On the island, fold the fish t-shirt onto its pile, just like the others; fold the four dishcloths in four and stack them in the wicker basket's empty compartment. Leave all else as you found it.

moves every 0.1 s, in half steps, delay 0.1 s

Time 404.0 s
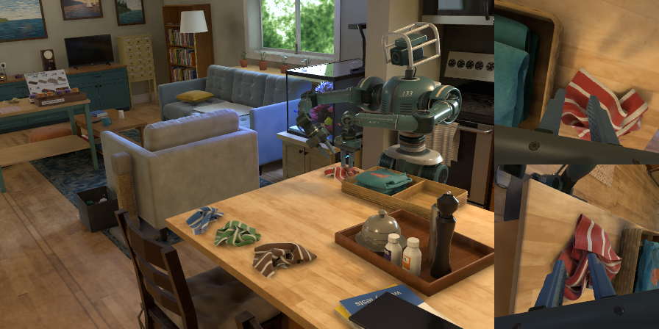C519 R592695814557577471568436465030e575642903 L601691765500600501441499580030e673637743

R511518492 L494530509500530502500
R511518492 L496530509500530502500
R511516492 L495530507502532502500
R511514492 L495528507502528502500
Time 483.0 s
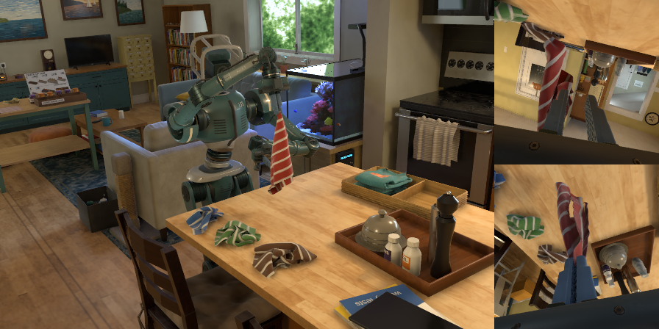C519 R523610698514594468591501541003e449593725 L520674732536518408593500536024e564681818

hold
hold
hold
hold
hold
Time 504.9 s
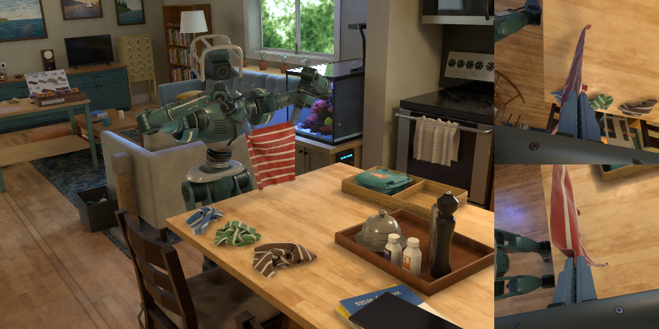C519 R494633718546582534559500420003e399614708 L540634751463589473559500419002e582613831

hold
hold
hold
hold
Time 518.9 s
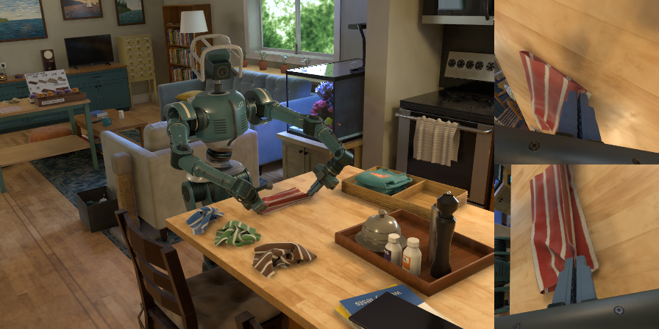C519 R504706699535567565549546426003e425649705 L556705732437577507548546426002e569649800

R484468522492502491500e443474491 L486470523489500494500
R484468523492500491500 L486470523489500494500
R486472521490500492500 L488472521491500494500
R486470521490502492500 L488472521491500494500
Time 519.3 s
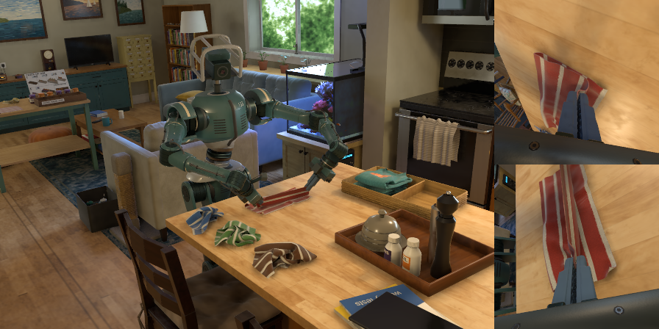C519 R501699704540569560551538423003e413644704 L553699737441580500550538422002e577645812

R482472524490502492500 L485472525491500494500e523478546
R481472526490500492500 L483472528488500492500e523474546
R481472526490500492500 L483472528488500492500
R481474528490500492500 L483472528489500494500
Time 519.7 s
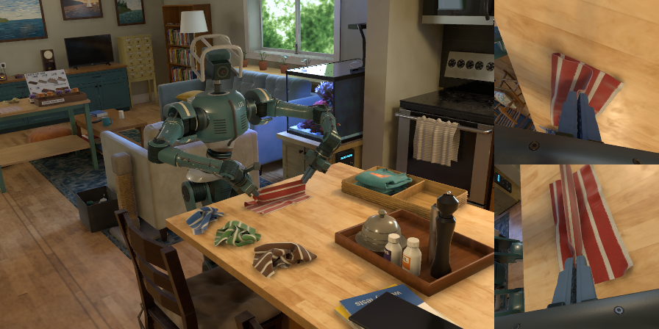C519 R498693709545571554552528420003e402641705 L549694743445584494553528420002e582640822

R481472528488500492500 L483472528489500494500
R481474528490500492500 L483472530488500492500
R481474526490500492500 L483472528488500492500
R481474526488500492500e460482512 L481474528488502492500
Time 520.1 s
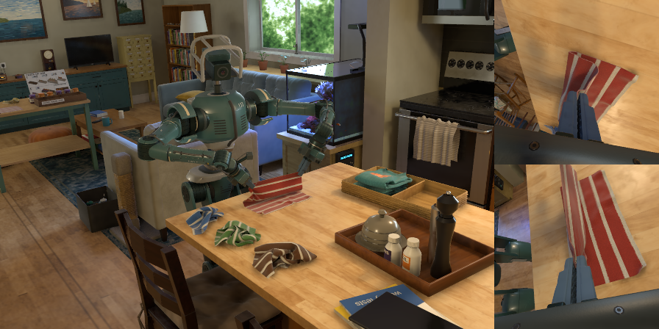C519 R493687716550572549554519418003e392638707 L545687749450585486554518418002e585637831

R478480531488500492500e460480512 L480480532488502492500
R477488537488500490500 L479488537486500491500
R475492538486500489500 L477492537486500491500
R478490531488498490500 L480490532486500493500e502486542
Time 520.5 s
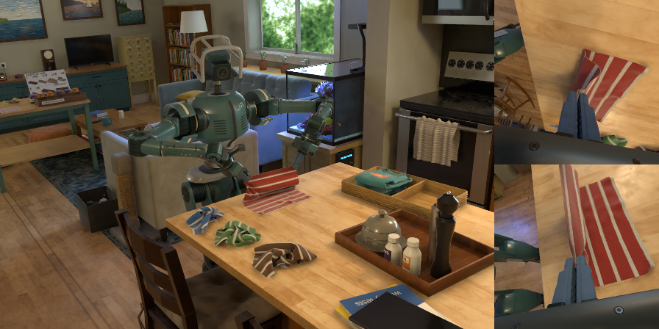C519 R489683723555572541554506416003e383635710 L540684757456587477554506416002e586636841

R493498507497498496500 L494498509498500498500
R511504482507500505500 L513504483507500505500
R520508469512500508500 L520506468512500508500
R520506468512500508500 L522506467512500508500
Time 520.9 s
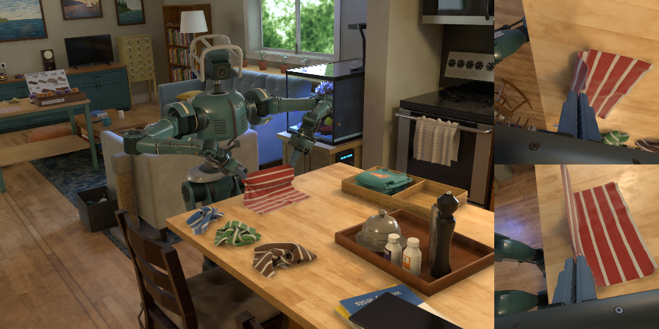C519 R488683723556572541555505416003e385635710 L540683757456587477554506416002e586635839

R519510470512500510500 L521512471511500506500
R519518472512500510500 L519520472513500506500
R520524469510500510500 L519524470514500507500
R520524469510498510500 L520524469512500508500
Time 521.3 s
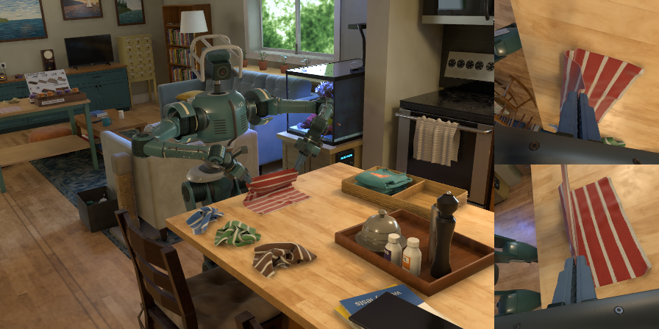C519 R493686717551571548554517418003e394637706 L544687750451586486554517417002e585637830

R519522470510498510500 L521524471512500508500
R519522472510500510500 L519524472514500507500
R517524474510500510500 L515526475512500508500
R514528477510500508500 L514528479512500508500
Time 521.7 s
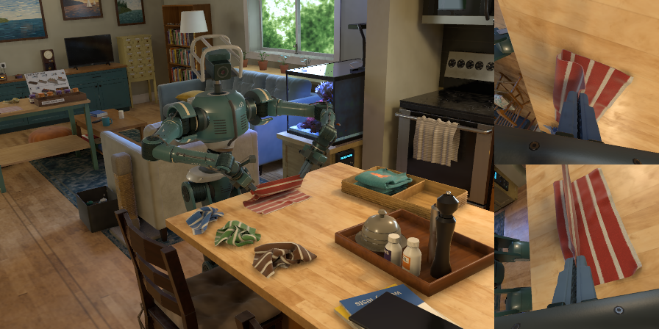C519 R497691710545571554553528420003e404640704 L549692743445583494552528419002e581641820

R513528481512500508500 L515528481511500506500
R513526481512500508500 L512528479511500506500
R512528479512500508500 L512530479512500508500
R512528479510500508500 L513528481511500506500
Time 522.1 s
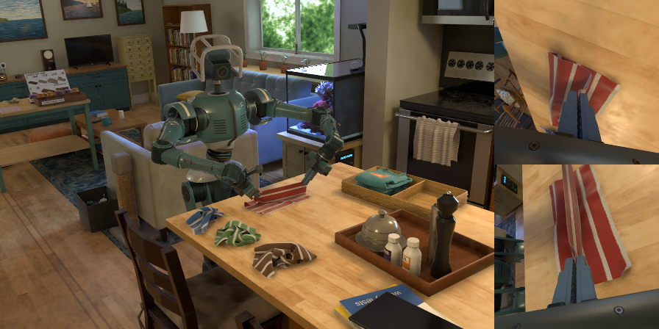C519 R500697706540568561551538423003e413644704 L552698739440580501550538422002e577645811

R513528481508500509500 L509526484511498506500
R511528484505500507500 L507526486509498504500
R511530484504498507500 L510526488507500505500
R511528486504498507500 L510524488507500505500
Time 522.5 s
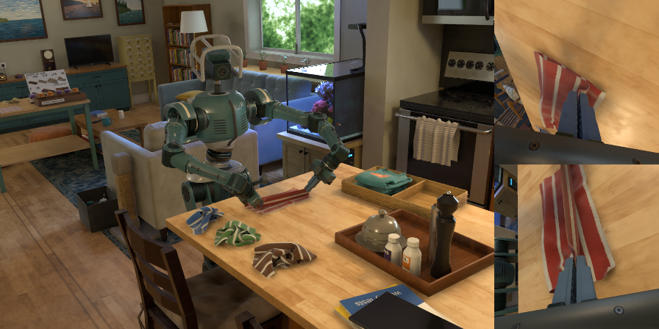C519 R503704701536567565549546426003e423648705 L554704735437577506549546425002e571649802

R506516491503498506500 L504514491504500501500
L502504498
hold
R500500500
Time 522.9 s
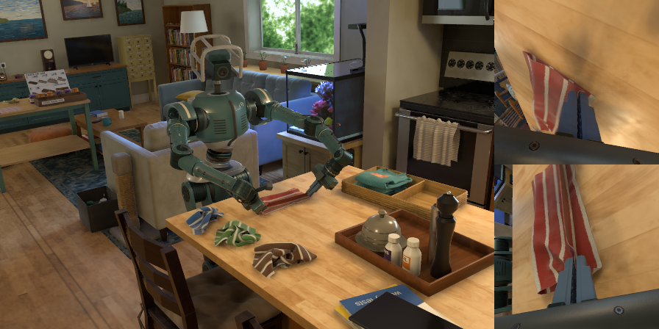C519 R504707700533567567548549427003e427649706 L555706734436576508548548427002e568650799

R500498500 L500498500
R493486507495502495500 L495486507495500497500e521482524
R487472517490502490500 L491472516488500492500
R484464522487502488500 L488466521486500491500
